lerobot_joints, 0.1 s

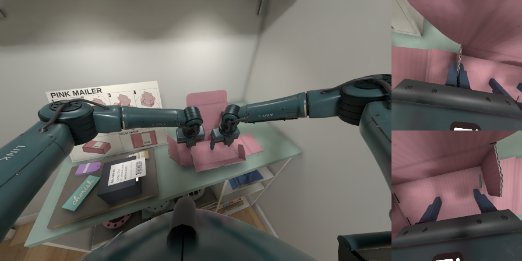R joints 97 31 -122 92 -94 55 52, 515 -152 16, 18 3 -98, 19 -98 0, 76. L joints 86 9 -104 81 -110 75 -94, 515 -2 34, 29 7 -96, 15 -99 -3, 4. Torso joints 362. Base. Camera 108 -5 496, 74 -5 -68, -7 -100 0
{"right_j1.pos": 96.9, "right_j2.pos": 31.1, "right_j3.pos": -121.8, "right_j4.pos": 92.3, "right_j5.pos": -93.6, "right_j6.pos": 55.0, "right_j7.pos": 52.0, "right_grip.pos": 69, "left_j1.pos": 85.7, "left_j2.pos": 8.5, "left_j3.pos": -103.8, "left_j4.pos": 81.4, "left_j5.pos": -109.7, "left_j6.pos": 75.1, "left_j7.pos": -93.6, "left_grip.pos": 3, "t1.pos": 361.6, "forward.pos": 0.0, "left.pos": 0.0, "turn_left.pos": 0.0}

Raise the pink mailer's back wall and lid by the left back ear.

{"right_j1.pos": 95.6, "right_j2.pos": 30.7, "right_j3.pos": -122.2, "right_j4.pos": 91.1, "right_j5.pos": -93.5, "right_j6.pos": 54.3, "right_j7.pos": 52.1, "right_grip.pos": 70, "left_j1.pos": 84.8, "left_j2.pos": 7.8, "left_j3.pos": -104.0, "left_j4.pos": 79.5, "left_j5.pos": -109.2, "left_j6.pos": 74.1, "left_j7.pos": -95.5, "left_grip.pos": 4, "t1.pos": 360.2, "forward.pos": 0.0, "left.pos": 0.0, "turn_left.pos": 0.0}
